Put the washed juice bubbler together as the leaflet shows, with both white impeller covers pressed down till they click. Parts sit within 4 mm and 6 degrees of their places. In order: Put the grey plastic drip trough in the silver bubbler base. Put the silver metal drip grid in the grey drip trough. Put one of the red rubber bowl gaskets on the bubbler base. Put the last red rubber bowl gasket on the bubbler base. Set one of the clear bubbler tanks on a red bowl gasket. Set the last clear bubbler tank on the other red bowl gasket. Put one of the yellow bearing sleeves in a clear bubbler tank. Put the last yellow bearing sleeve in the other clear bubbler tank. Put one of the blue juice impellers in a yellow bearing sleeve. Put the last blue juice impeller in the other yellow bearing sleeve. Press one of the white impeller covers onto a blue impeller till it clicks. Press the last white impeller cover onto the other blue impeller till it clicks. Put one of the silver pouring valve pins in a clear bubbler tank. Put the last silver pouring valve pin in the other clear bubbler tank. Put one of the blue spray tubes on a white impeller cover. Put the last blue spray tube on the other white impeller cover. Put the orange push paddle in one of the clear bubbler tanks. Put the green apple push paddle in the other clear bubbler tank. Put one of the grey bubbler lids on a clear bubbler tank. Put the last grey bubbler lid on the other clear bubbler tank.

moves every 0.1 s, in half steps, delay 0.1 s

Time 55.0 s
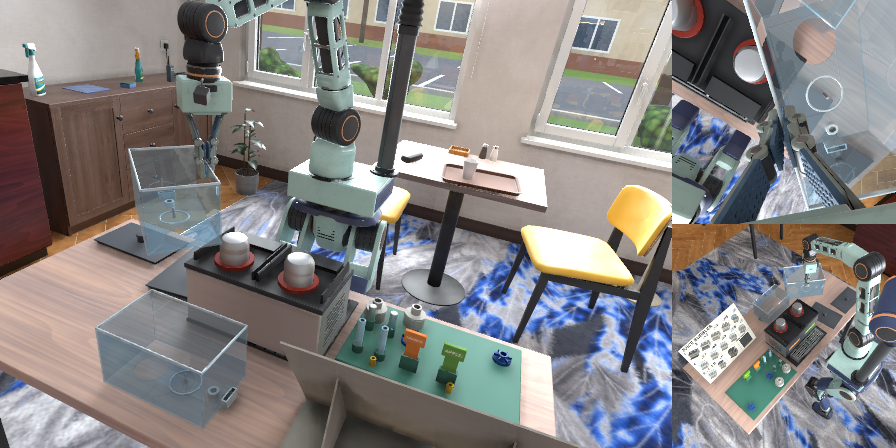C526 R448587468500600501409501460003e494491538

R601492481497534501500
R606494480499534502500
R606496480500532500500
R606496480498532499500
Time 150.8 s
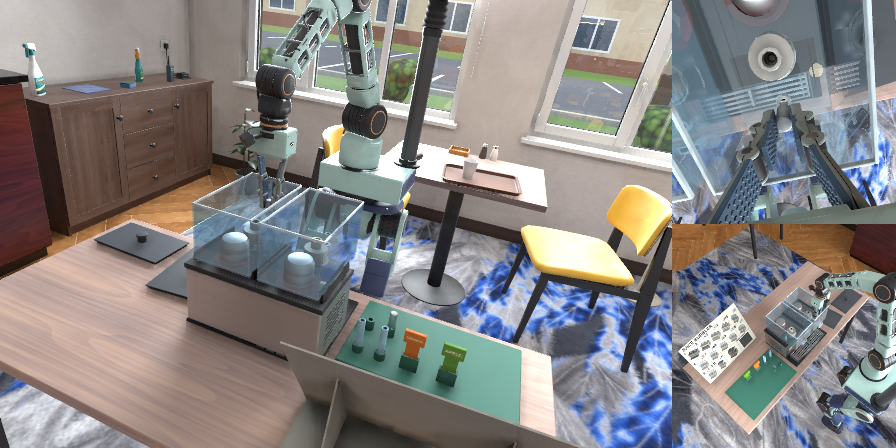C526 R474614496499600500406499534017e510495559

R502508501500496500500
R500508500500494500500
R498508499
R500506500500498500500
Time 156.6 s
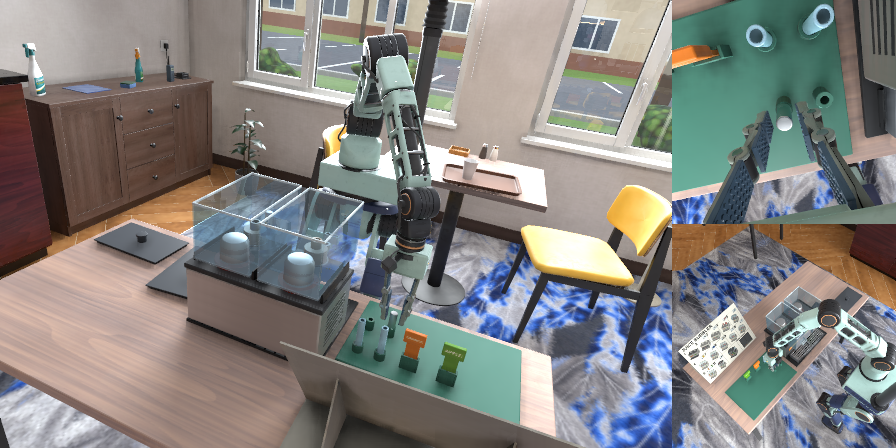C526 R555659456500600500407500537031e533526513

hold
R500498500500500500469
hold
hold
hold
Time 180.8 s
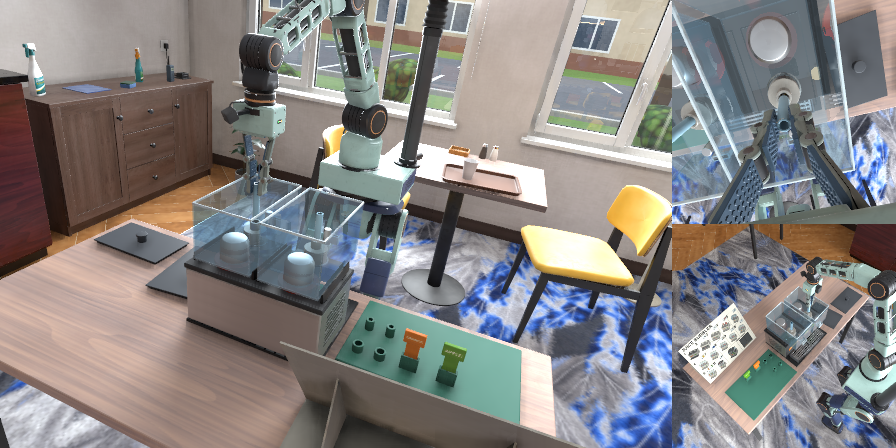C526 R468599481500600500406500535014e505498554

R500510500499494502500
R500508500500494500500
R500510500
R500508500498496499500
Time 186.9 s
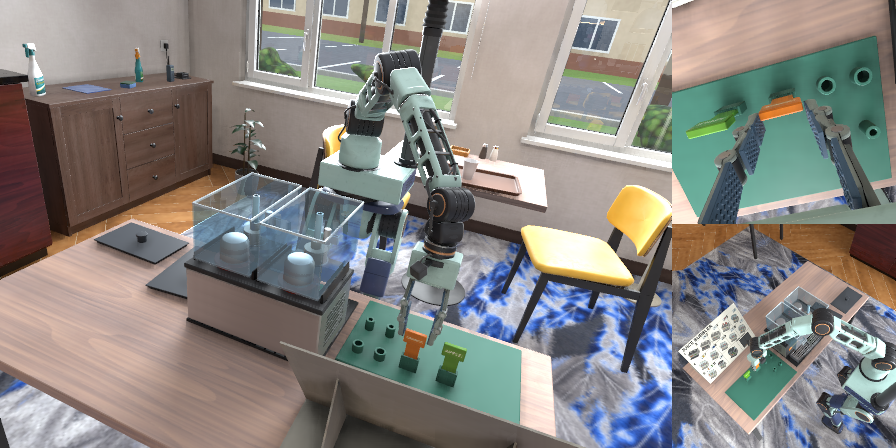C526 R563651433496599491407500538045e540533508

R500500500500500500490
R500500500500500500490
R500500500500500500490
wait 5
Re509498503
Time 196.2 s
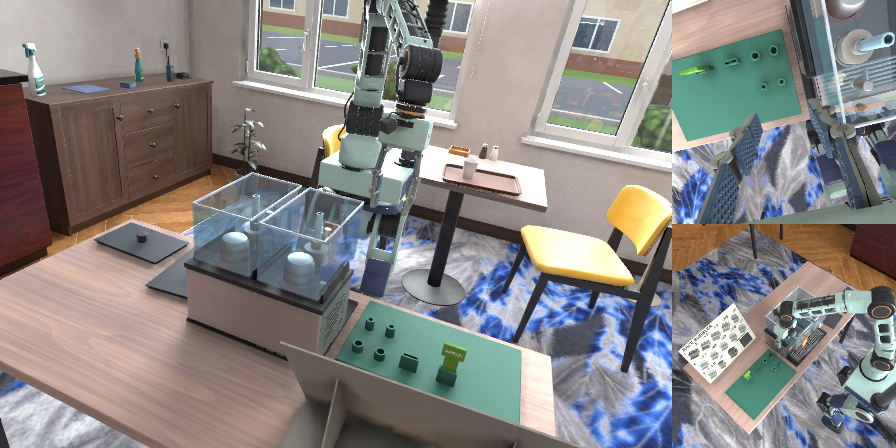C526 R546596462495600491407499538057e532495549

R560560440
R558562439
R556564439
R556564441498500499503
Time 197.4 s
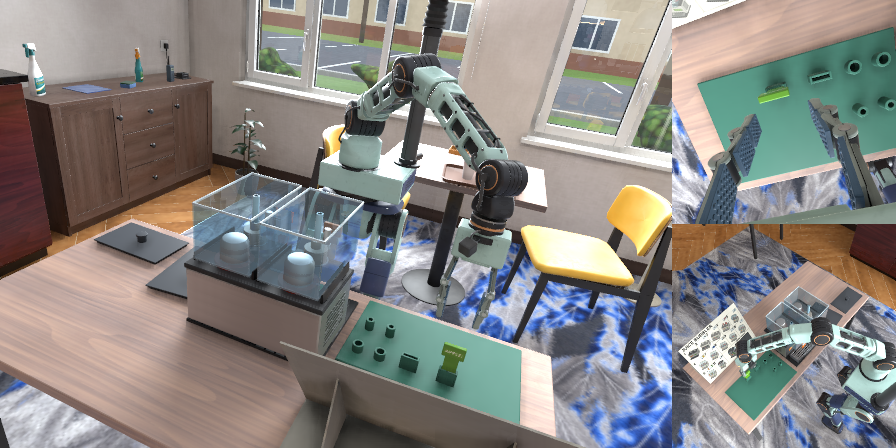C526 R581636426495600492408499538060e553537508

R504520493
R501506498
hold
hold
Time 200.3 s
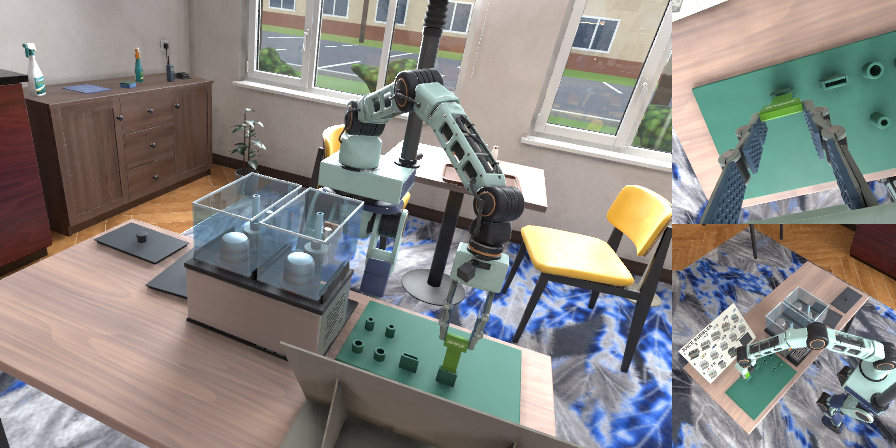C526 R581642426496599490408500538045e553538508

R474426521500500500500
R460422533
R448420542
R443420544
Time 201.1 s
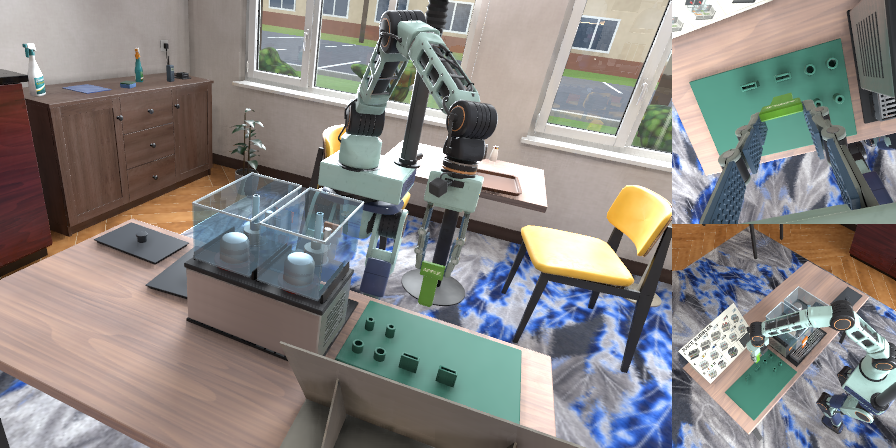C526 R562608441496599489407500538045e539508529

R442422546
R441420546
R442420546
R442420546
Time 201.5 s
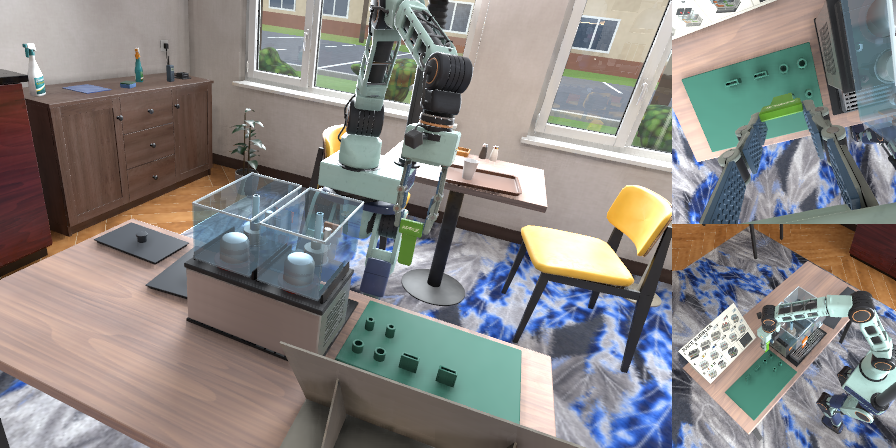C526 R549590451496599490407500538045e534498544

R442422546
R437428551
R431436555
R425450559
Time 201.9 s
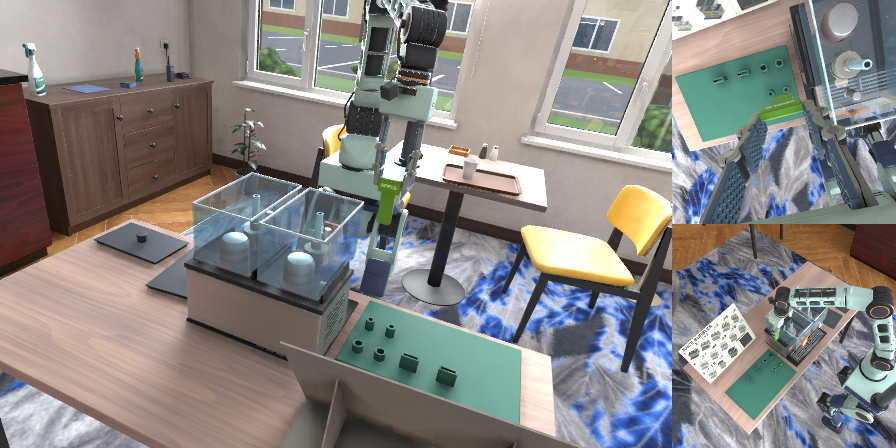C526 R536574462496599490407500538045e531492558

R421464560
R418478563
R417486565
R417488565502498501500
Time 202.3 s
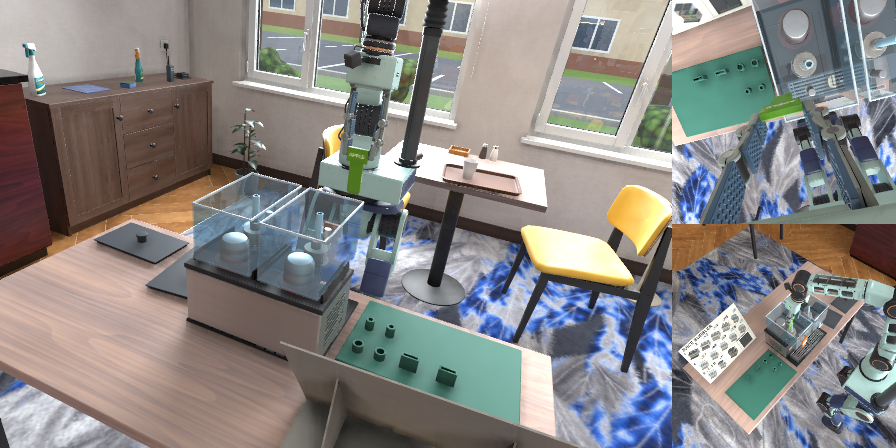C526 R519567476496599490407500538045e530488571

R415488566
R417488567
R417490567
R416490569
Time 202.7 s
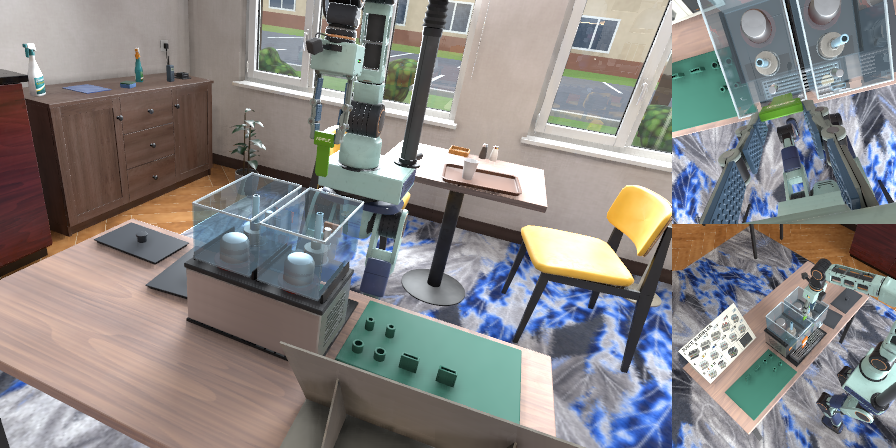C526 R500565490496599490407500537045e531487581

R417494567
R423512561
R434536552
R460564533
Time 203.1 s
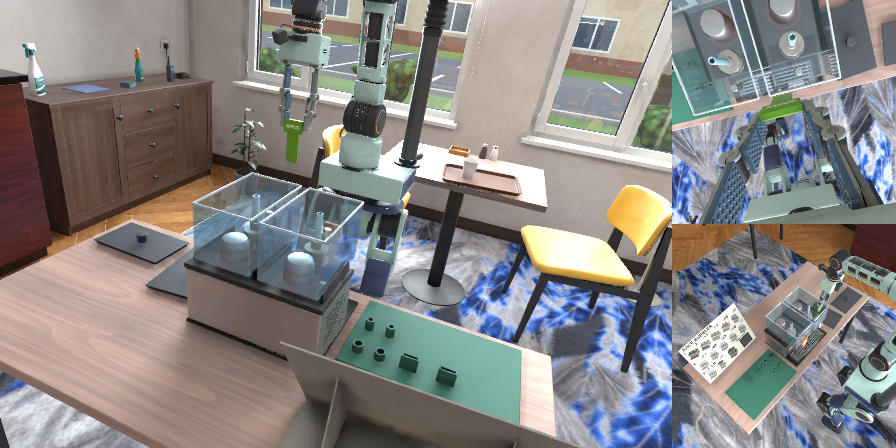C526 R483566504497599490407500537045e531487585

R482582515
R494588504
R498582499
R500566500
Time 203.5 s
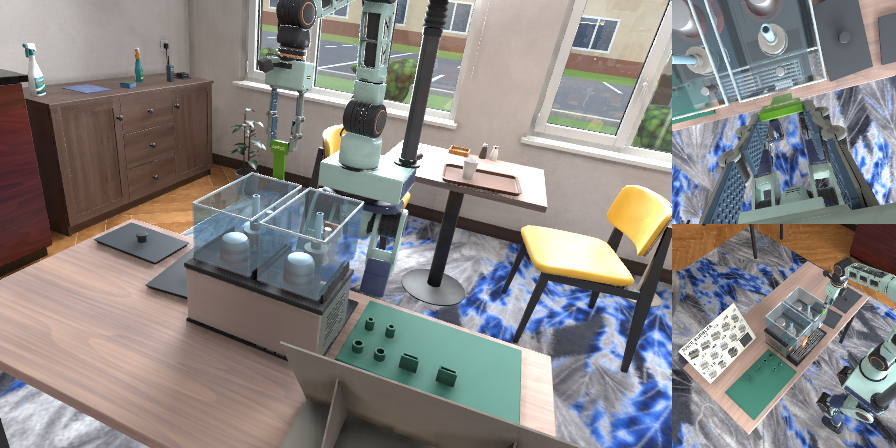C526 R479584508496600491407500537045e529487582

R502548501
R502528501
R500514500
hold
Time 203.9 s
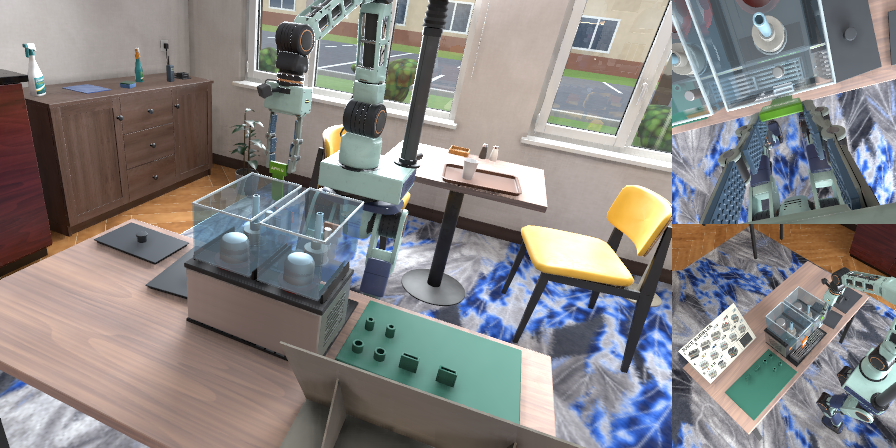C526 R479593508496599491407500537045e528487580

hold
hold
R501506503
R503514505502500501500
R503520503
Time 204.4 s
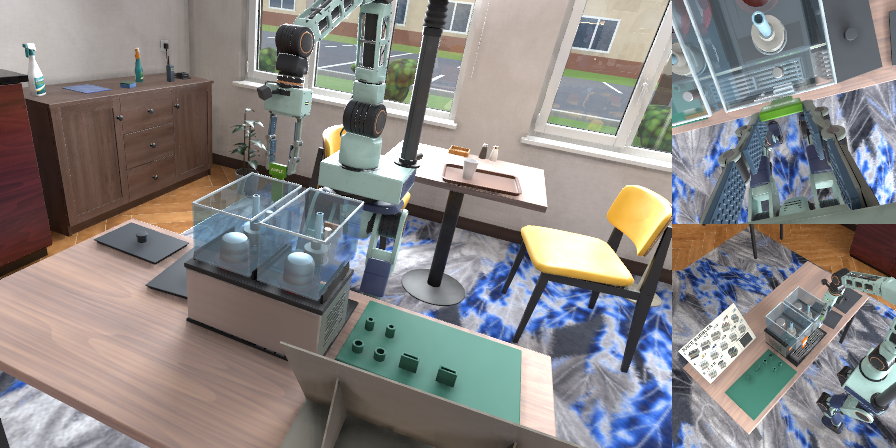C526 R479594508496599491407499537045e528487579

R502526501
R499528497
R497526495
R497522495
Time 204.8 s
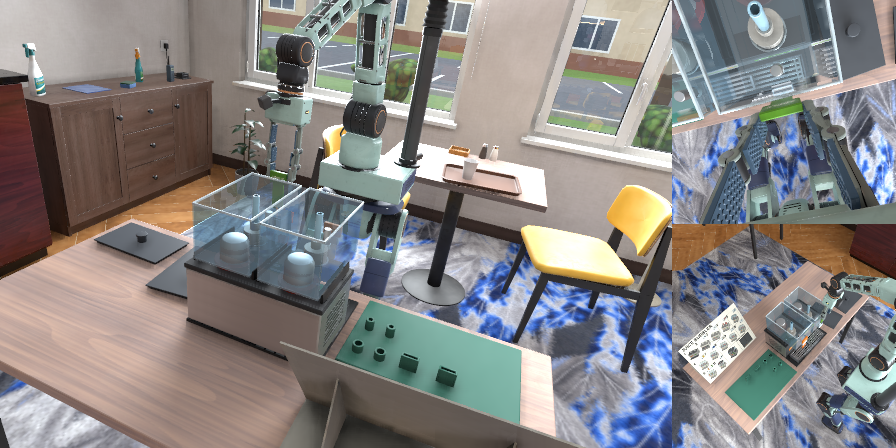C526 R479600508496600492407499537045e526488576

R501520498
R500516500499500502500
R500510500
R500508500
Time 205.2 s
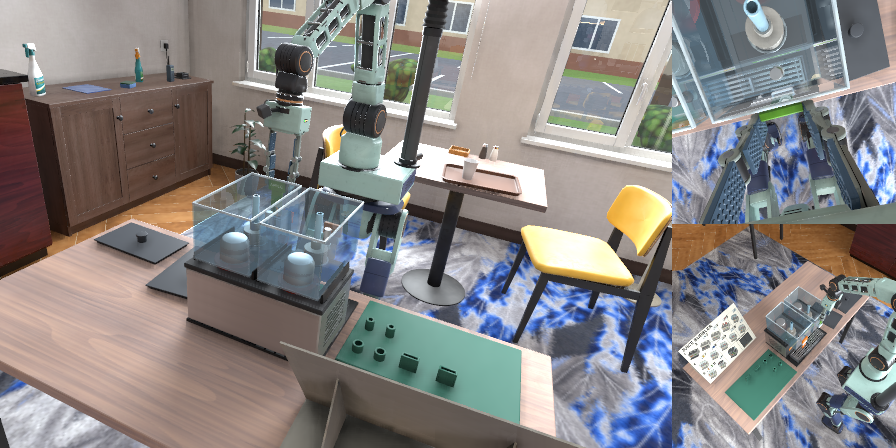C526 R479604507495600492407498537045e525488575

R500508500
R500510500
R500510500
hold
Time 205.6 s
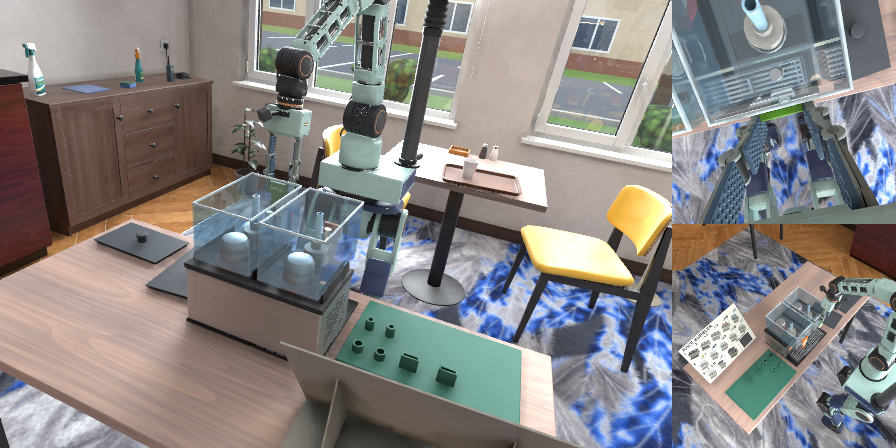C526 R479606507495600492407498537045e525488574

hold
hold
R500516500
R500534500
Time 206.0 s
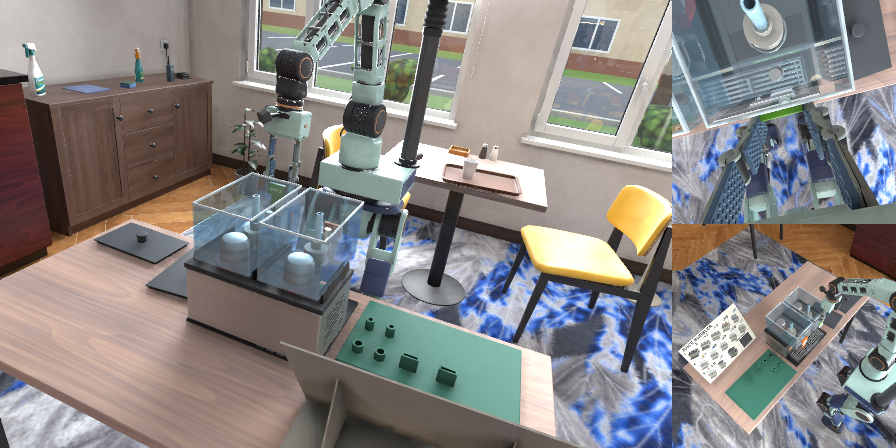C526 R479606507495599491407498537045e524488573

R500542500
R500542500
R500542500
R500540500
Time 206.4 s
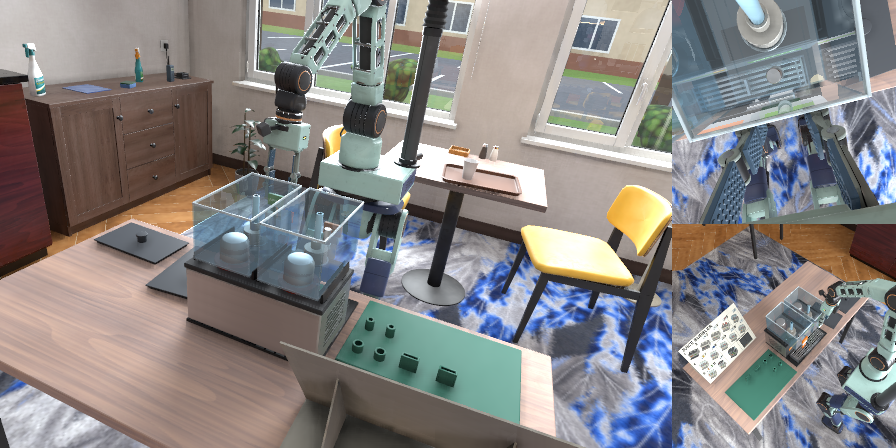C526 R479616507495600492407498537045e521490567

R499530502
R499522502500500500512
R500510500
hold
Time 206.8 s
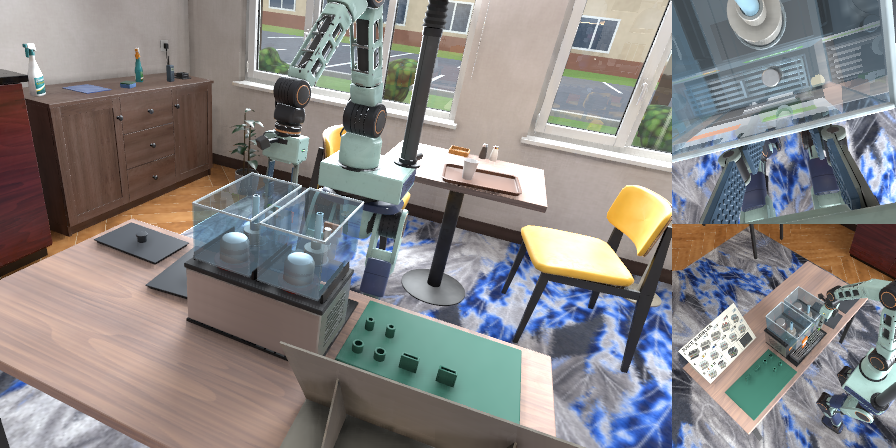C526 R479622507495600492407499537047e519491564

hold
R500496500
R500476500
R500450500
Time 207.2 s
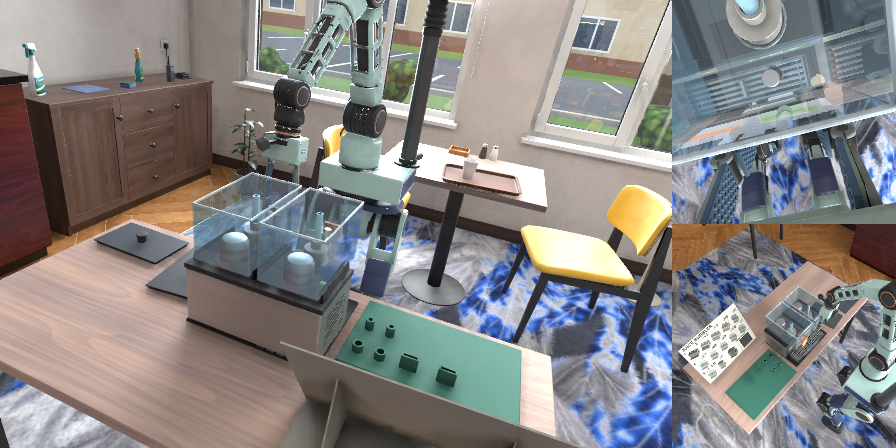C526 R479621507495600492407499537057e520490566

R502422501
R500402500
R500394500
R496396501501502498500
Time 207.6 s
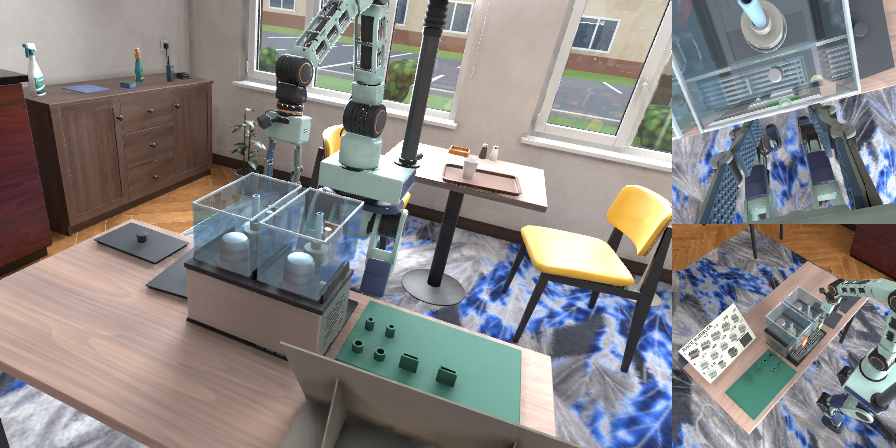C526 R479603507495599491407498537057e526488577

R474422508501508498500
R449456515503516499500
R435480516503528499500
R430498519503536499497
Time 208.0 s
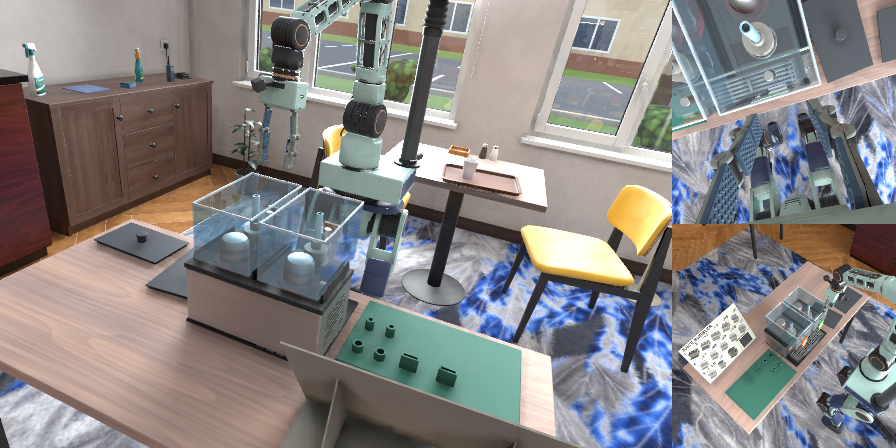C526 R472588509495600492411499545057e526488578

R425506523503538499497
R415512527503538499500
R409522527501536498500
R410532525500536500500
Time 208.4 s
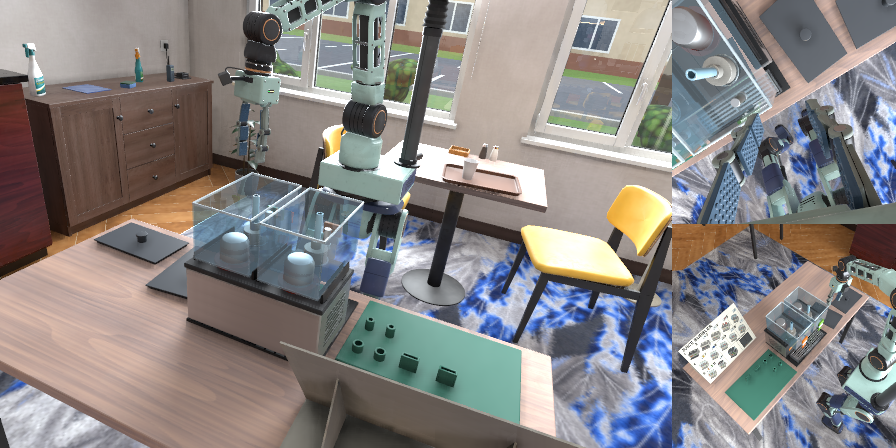C526 R454590515495600495427499569054e518490571

R420540524502536501500
R430548521500536500500
R429558518500536500500
R423566523500536500497
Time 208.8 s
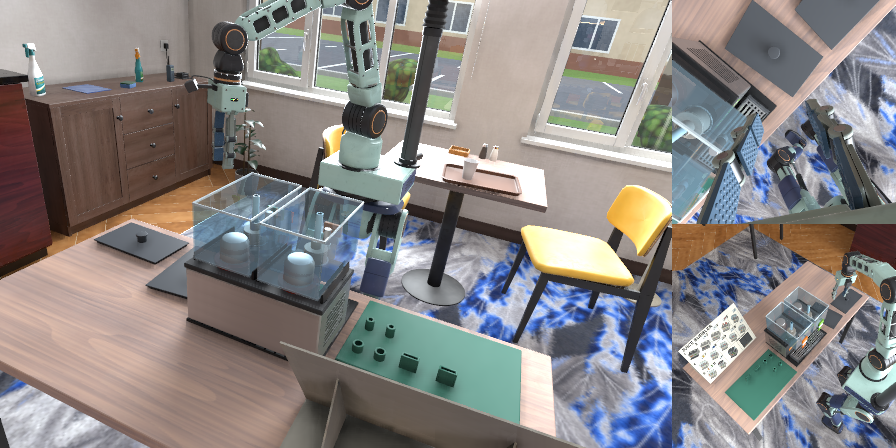C526 R437600520495600497449500586054e507495561

R421570522500536500500e440542453
R420570524500536500500
R421568522500534500500
R421568522498536499500
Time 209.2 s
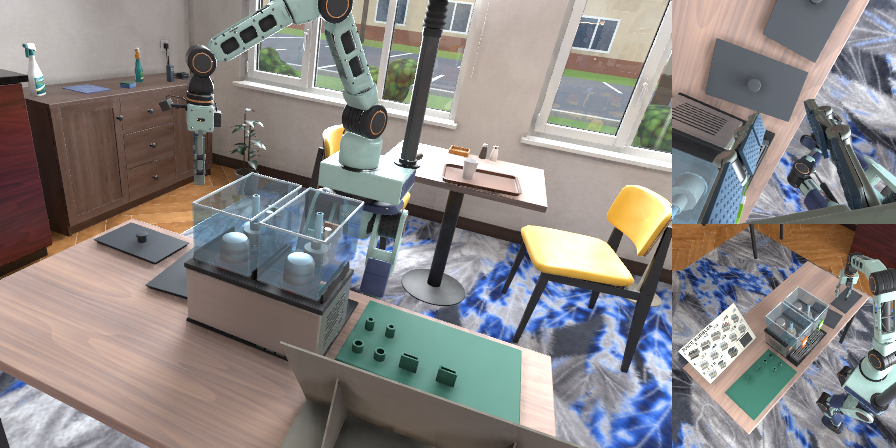C526 R420615525497600499474500597051e493505552

R418572523498538499500
R420570524500536500500
R420570524500536500500
R419570522500536500497
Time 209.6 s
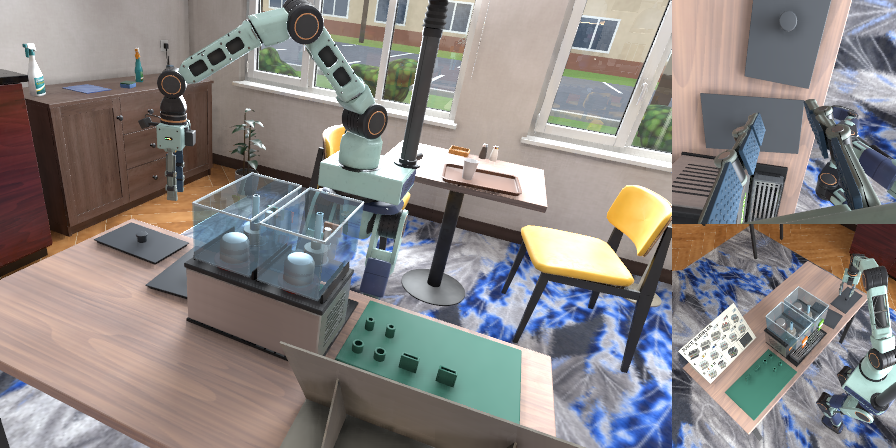C526 R402631530498600500502500600051e476520547

R421570522500534500500
R423568521498534499500
R426564520497534501500
R435560518499530502500
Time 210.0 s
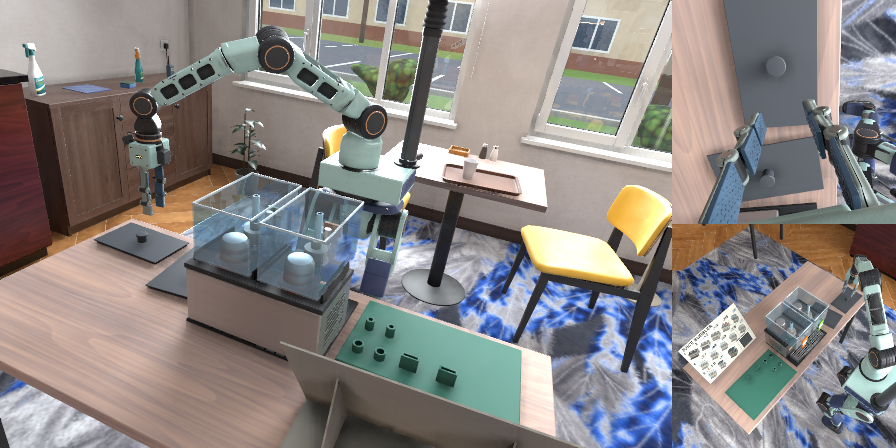C526 R385646535500600500528500596048e461540547

R456550511499518502500
R478538503499508502500
R492520499
hold
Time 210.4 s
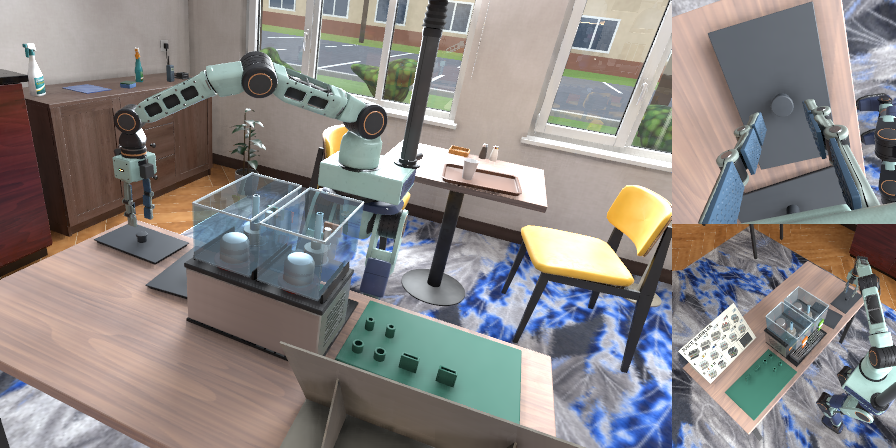C526 R377656537500600500540499592048e456550549

hold
hold
R503520497
R504540495
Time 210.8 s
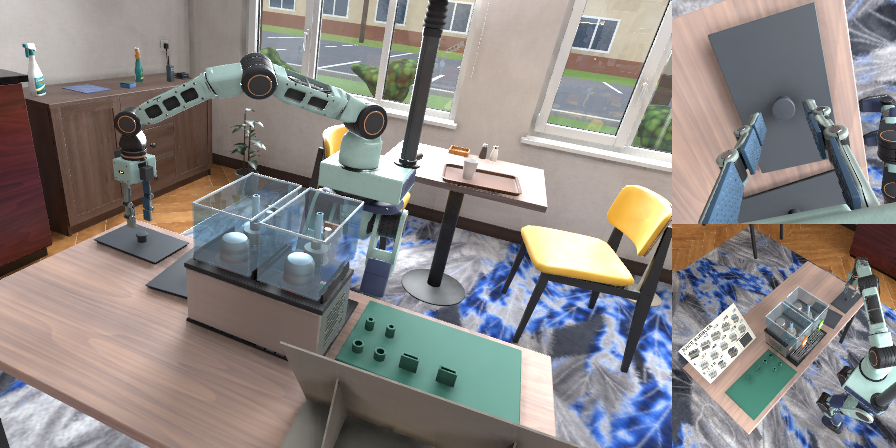C526 R377656537500600500540500592048e456551549

R501550496
R501544498
R502540501
R500526500
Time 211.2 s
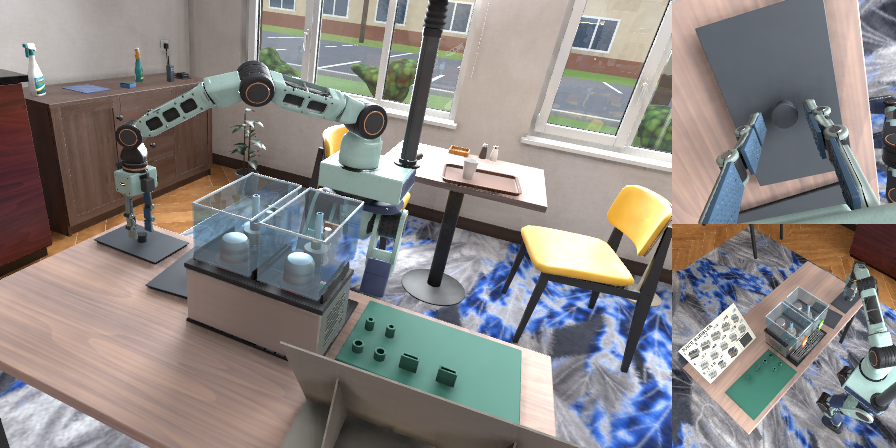C526 R377667536500600500540500592048e454557548

R500514500
hold
hold
R500498500500502500460
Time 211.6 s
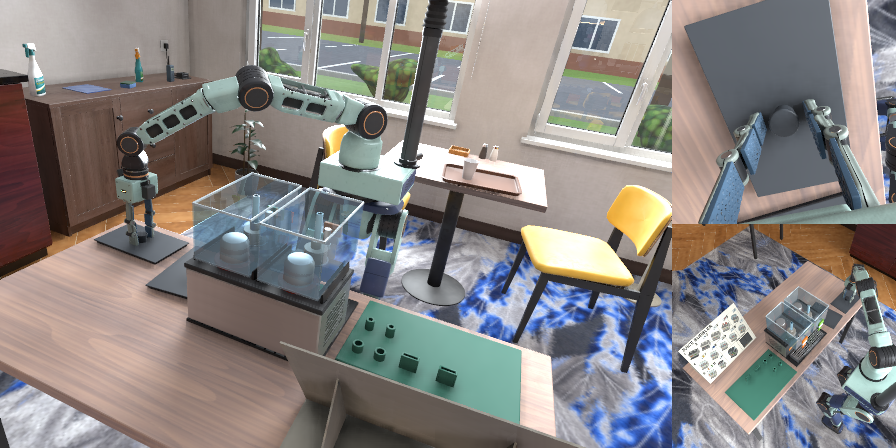C526 R377669536500600500540500592048e454558548

R500500500500502500460
R500500500500500500460
R500500500500500500460
hold
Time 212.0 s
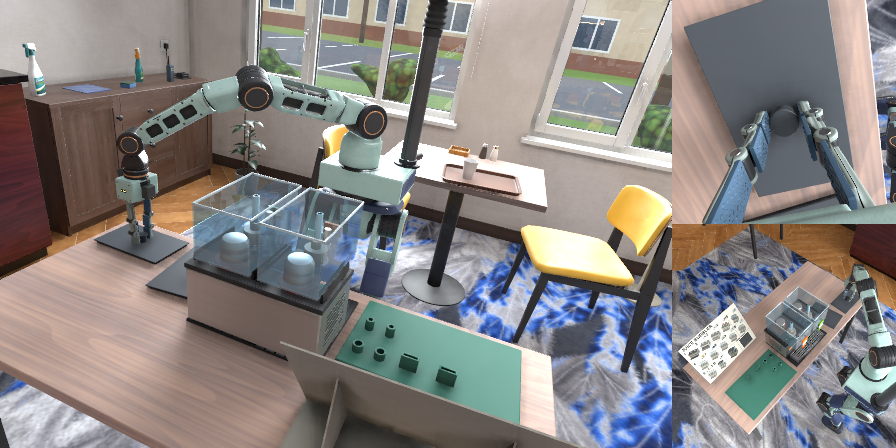C526 R377669536500600500540500592031e454558548

hold
hold
hold
R500478500
